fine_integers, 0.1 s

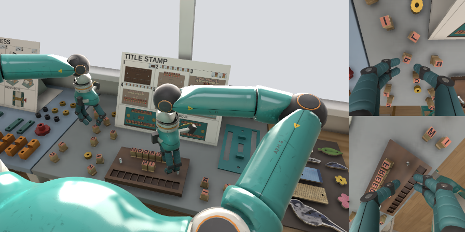R 379 -65 890, -1 0 -100, -80 -60 0, 27, tips 0 -23 146, 12 22 147, -12 22 147. L 523 274 862, 0 0 -100, -7 -100 0, 28, tips 0 23 145, 12 -22 147, -12 -22 147. Base. Camera -77 -196 1451, 76 19 -63, 25 -97 1
37883,-6520,88955,28123,-13972,-99,2746,0,-2264,14590,1151,2194,14691,-1152,2190,14703,52255,27380,86221,-31352,1062,-59,2770,0,2285,14515,1152,-2212,14663,-1151,-2177,14674,0,0,0

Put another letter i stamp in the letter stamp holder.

36221,-11901,88956,29327,-11211,-97,2778,0,-2281,14586,1152,2227,14687,-1151,2218,14699,52244,27339,86271,-31343,1068,-62,2798,0,2296,14513,1151,-2221,14657,-1152,-2236,14670,-6,14,1
